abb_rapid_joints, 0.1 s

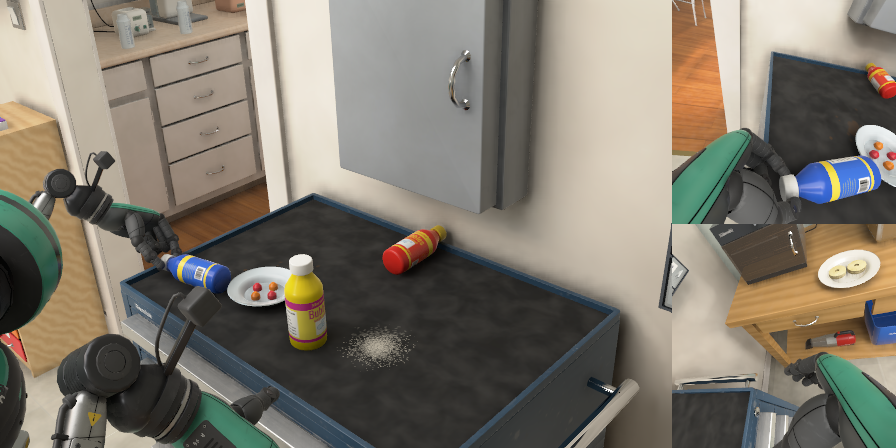R joints 63 41 -42 136 43 -104 143, 471 -72 131, 46 68 -57, 56 -72 -41, 96, tips 15 -12 123, 21 106 124, 4 106 125, -13 107 122, -28 104 102. L joints -30 10 89 136 81 -92 42, 197 494 28, 51 -51 -69, -51 -83 24, 13, tips 15 -26 124, 16 -64 125, 7 -44 67, -10 -40 59, -21 -39 54. Torso joints 246. Camera 548 -636 663, -4 89 -46, 100 1 -7
T_ROB_R: MoveAbsJ [62.8,40.9,-41.9,135.6,42.8,-103.8,143.4], vmax, fine, tool0;
T_ROB_R: g_MoveTo 96.0;
T_ROB_R: Set_thumb [14.9,-12.0,123.1];
T_ROB_R: Set_index [21.1,105.6,124.2];
T_ROB_R: Set_middle [3.9,106.3,125.3];
T_ROB_R: Set_ring [-12.5,106.7,121.6];
T_ROB_R: Set_little [-28.1,104.4,102.2];
T_ROB_L: MoveAbsJ [-30.3,9.8,88.5,135.7,80.9,-91.6,42.2], vmax, fine, tool0;
T_ROB_L: g_MoveTo 12.6;
T_ROB_L: Set_thumb [15.1,-26.4,124.0];
T_ROB_L: Set_index [15.9,-64.0,125.0];
T_ROB_L: Set_middle [6.8,-43.8,67.3];
T_ROB_L: Set_ring [-9.6,-39.8,59.3];
T_ROB_L: Set_little [-21.0,-39.4,53.9];
Set_torso [246.1];

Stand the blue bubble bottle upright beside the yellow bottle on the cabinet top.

T_ROB_L: MoveAbsJ [-30.3,12.4,89.5,134.0,82.8,-92.3,40.4], vmax, fine, tool0;
T_ROB_L: g_MoveTo 0.0;
T_ROB_L: Set_thumb [17.0,-42.6,119.1];
T_ROB_L: Set_index [18.1,-48.0,119.9];
T_ROB_L: Set_middle [6.8,-43.8,64.3];
T_ROB_L: Set_ring [-9.6,-40.8,57.3];
T_ROB_L: Set_little [-21.0,-40.4,51.9];
